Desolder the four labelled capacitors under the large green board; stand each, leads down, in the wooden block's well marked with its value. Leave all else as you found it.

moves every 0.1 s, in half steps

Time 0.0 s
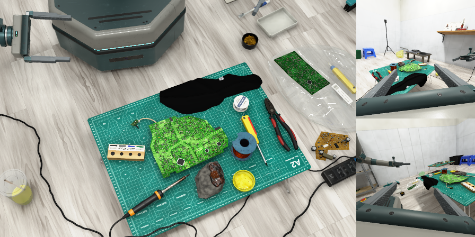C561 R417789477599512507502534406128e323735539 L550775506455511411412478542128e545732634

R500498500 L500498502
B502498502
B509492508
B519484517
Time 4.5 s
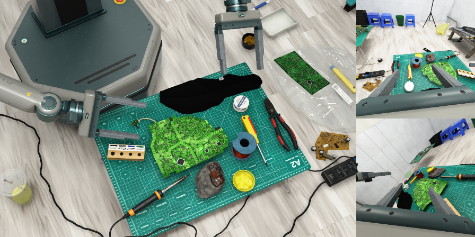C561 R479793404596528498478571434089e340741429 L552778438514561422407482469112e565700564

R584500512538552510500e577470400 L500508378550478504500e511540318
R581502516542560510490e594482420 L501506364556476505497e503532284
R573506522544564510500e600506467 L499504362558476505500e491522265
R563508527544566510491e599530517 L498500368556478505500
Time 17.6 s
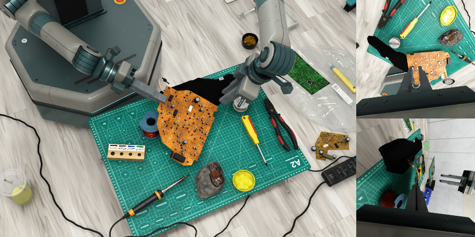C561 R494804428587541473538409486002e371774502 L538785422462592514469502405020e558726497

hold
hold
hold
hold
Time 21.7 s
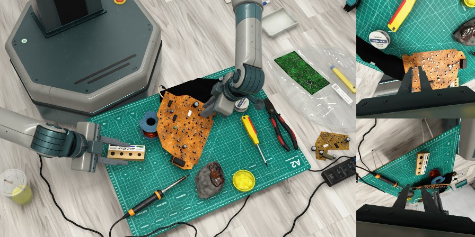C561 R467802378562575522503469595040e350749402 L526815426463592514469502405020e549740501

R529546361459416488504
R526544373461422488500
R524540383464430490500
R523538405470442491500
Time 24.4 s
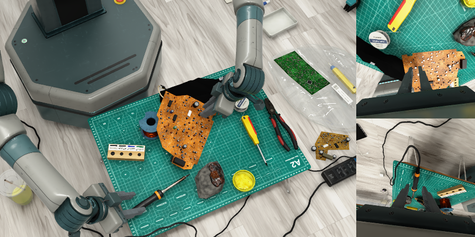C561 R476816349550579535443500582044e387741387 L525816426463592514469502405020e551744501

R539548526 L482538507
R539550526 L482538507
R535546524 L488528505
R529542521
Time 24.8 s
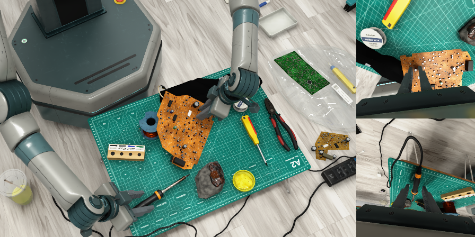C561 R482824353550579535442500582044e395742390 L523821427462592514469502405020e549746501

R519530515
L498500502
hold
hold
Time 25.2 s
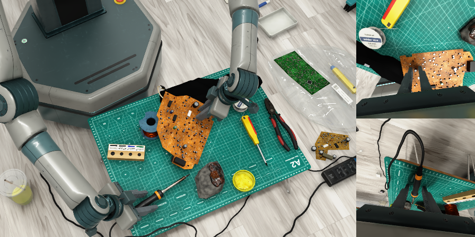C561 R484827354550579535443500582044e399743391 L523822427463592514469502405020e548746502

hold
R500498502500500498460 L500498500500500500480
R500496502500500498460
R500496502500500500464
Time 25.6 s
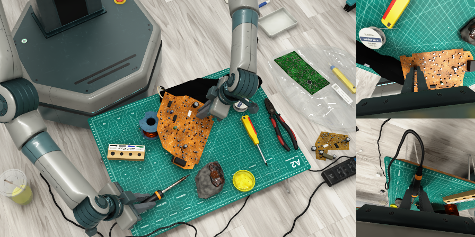C561 R484827354550579535442500582019e399743391 L523822427463592514469502405009e548746502

hold
hold
hold
R500484502
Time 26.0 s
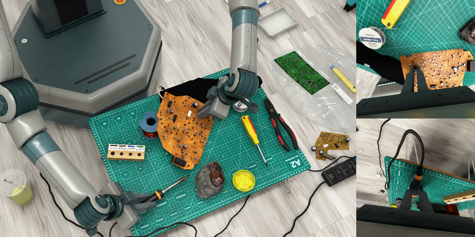C561 R484827354550579535443500582019e399743391 L523822427462592514469502405009e548746501

R500458502
R492436508500502500500
R479422523500508500500
R464426542500512500500
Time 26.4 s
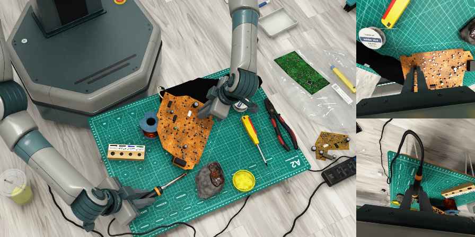C561 R483819356550580534444500583019e392744390 L523822427462592514469502405009e548746501

R445440565500518500500e351534513
R430456585500524502500
R417468602500528502500
R408474616502532502500
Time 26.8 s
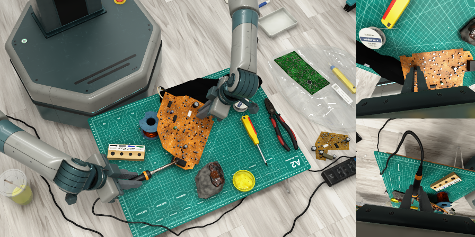C561 R473813367552581526455501589019e368749393 L523822427462592514469502405009e548746501

R402474623502534504500
R400474625502534504500
R398472627500534504500
R398472625500534504500
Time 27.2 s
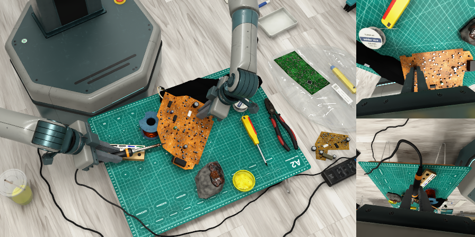C561 R458809386554582515472500596019e344752402 L523822427462592514469502405009e548746501

R398472625500536504500
R398474625500536504500
R400478627500536504500e389500591
R406482630500536504500e401506601
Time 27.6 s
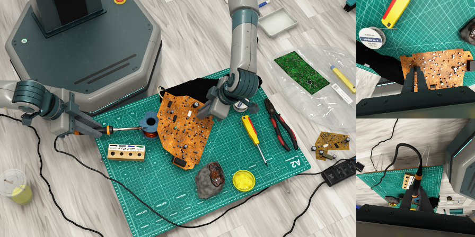C561 R442806404555584505491501600019e324752414 L523822427463592514469502405009e548746501

R425498637502536504500e428526617
R451514642500536504500e455546634
R483530643500534502500
R509540639500532502500
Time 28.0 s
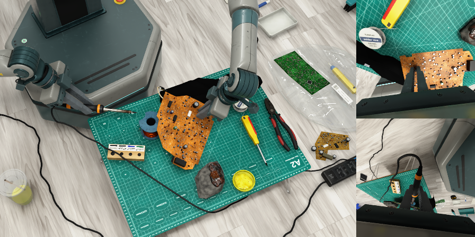C561 R435808425553584495509501600019e315757433 L523822427463592514469502405009e548746501

R541542610500528500500
R566540579500520502500
R588534544500514502500
R599530523500508502500
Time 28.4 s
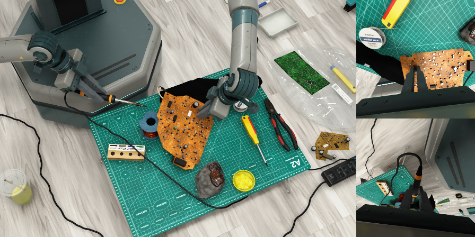C561 R444814437552585489519501598019e324769451 L523822427463592514469502405009e548746501

R602526509502506502500
R602522503
R602520501500504500500
R604520501500504500500
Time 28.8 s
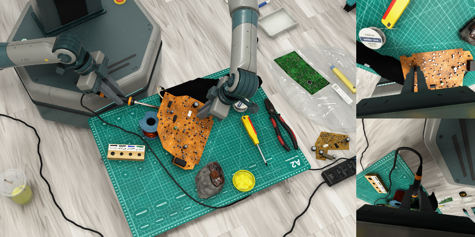C561 R460818438551585489522500598019e341777454 L523822427463592514469502405009e548746501

R602522501500504500500
R602522501500504500500
R596520503500504500500
R588518502
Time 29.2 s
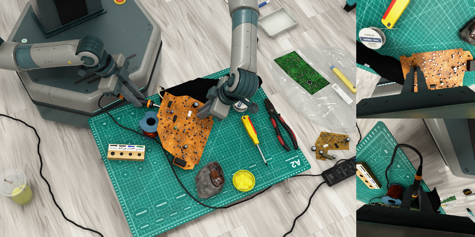C561 R475822438550586488524500597019e357781456 L523822427462592514469502405009e548746501

R566510501
R540506502500502500500
hold
hold
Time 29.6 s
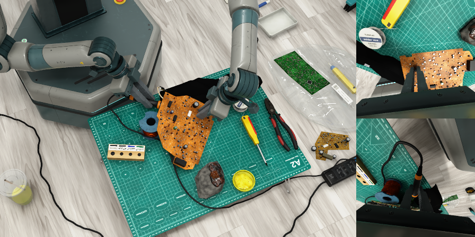C561 R482824438550586487525500597019e365782456 L523822427462592514469502405009e548746501

R500498500
hold
hold
hold
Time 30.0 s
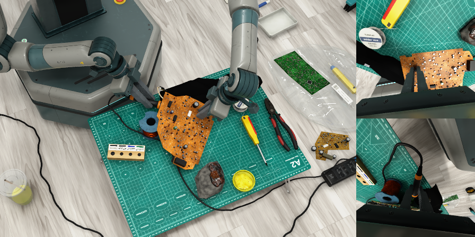C561 R482823438550586487525500597019e365782457 L523822427462592514469502405009e548746501

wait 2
R504498494500498500500
R513500487500494500500
R519500481
R521498481500492498500
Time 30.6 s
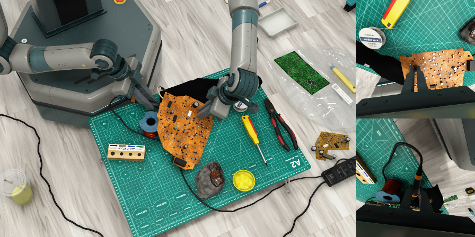C561 R484824436550586488523500597019e367782455 L523822427462592514469502405009e548746501

R517492485
R512488491
R506488496
hold
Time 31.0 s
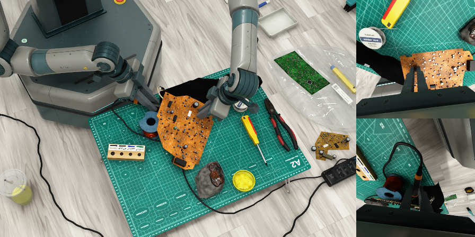C561 R485823435551585489521500598019e368781452 L523822427462592514469502405009e548746501

hold
hold
hold
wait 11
R502496504
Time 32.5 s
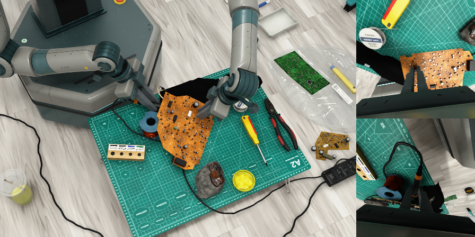C561 R486822435550586489521500598019e369781452 L523822427463592514469502405009e548746501

R504496508
hold
hold
R500496504
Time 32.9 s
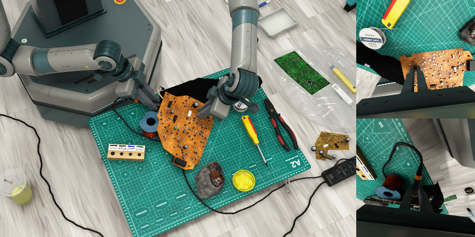C561 R486822435550586489521500598019e370781452 L523822427463592514469502405009e548746501

hold
hold
hold
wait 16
R498496494
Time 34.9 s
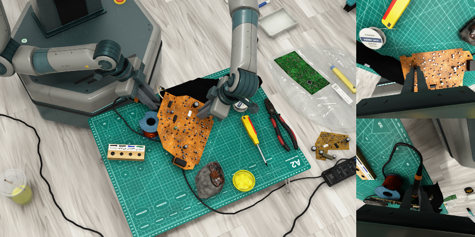C561 R486822436550586489521500598019e369782453 L523822427463592514469502405009e548746501

R498496490
hold
R498498492
hold
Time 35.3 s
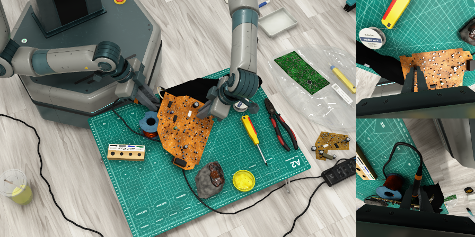C561 R486822435550586490520500598019e369781452 L523822427462592514469502405009e548746501

hold
hold
hold
hold
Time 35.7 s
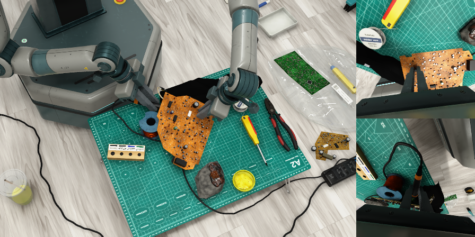C561 R486822434551586489521500598019e369781452 L523822427462592514469502405009e548746501

hold
R496504502
R494510502
L500494500
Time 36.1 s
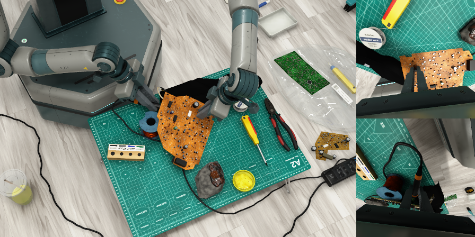C561 R486823434551585489521500598019e368781452 L523822427462592514469502405009e548746501

R494506502 L500492500
L502490500
L502488500
hold
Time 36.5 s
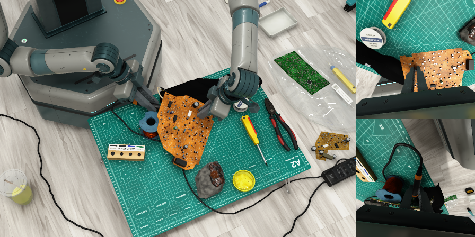C561 R485824435551585489521500598019e368781452 L523821427462592514469502405009e548746501

hold
hold
hold
R478490505500504500500 L506472494500498498500
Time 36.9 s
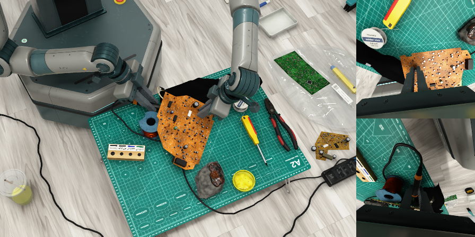C561 R485824435551585489521500598019e368781452 L523820427462592514469502405009e549746501

R455482510500510500500 L503448486500498496500
R431474515500514498500 L469432468498494490500
R417470518500516498500 L424432452497490484500
R413468520498518498500 L381438438495486478500
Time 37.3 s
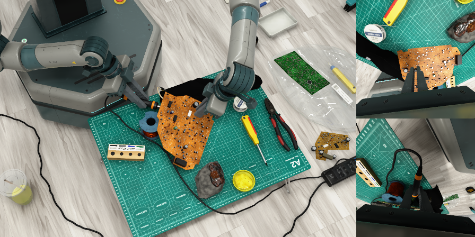C561 R475821437551585486527500596019e360781456 L518812422467594512473503404009e549744499

R411466520498518498500 L359444433495482476500
R415468520498518498500 L349450431493482476500
R423472516498516500500 L345458428493480476500
R447480511500512500500 L343474426493482474500
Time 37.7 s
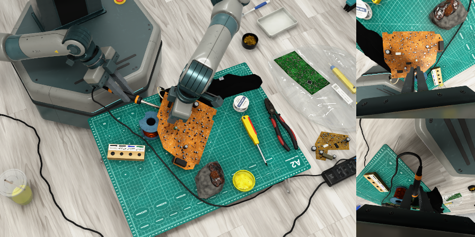C561 R463816439550584481535500594019e349780463 L496805412479597507482503402009e541746488

R470488507 L341490424493482474500
R486494503500504500500 L344510422493482474500
L346526422493482476500
L353540425493484478500
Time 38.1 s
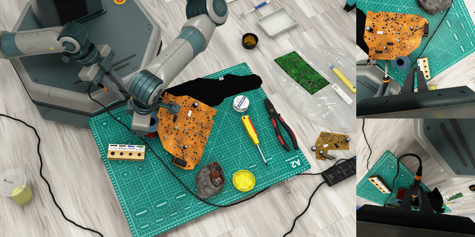C561 R460815440550584480537500593019e346779465 L473806400491600503492503400009e523748473

L367550431493486480500
L402562451495490484500
L441566471
L475554489
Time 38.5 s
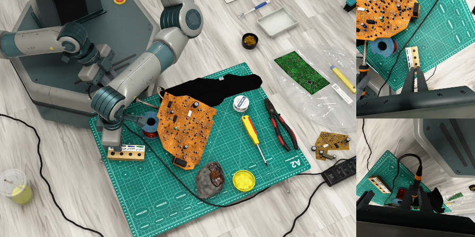C561 R460815440550584480538500593019e346779465 L458816392500600501497501400009e505749463

hold
hold
hold
L500500500
hold
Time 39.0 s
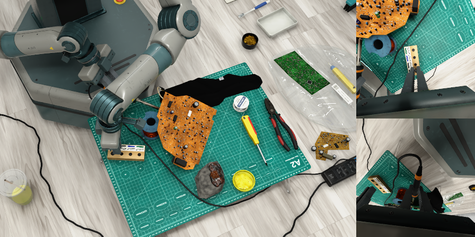C561 R460815440550584480537500593019e346779465 L457819392500600501498501400009e503750463

hold
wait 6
L510510500
L518522501
L520528501
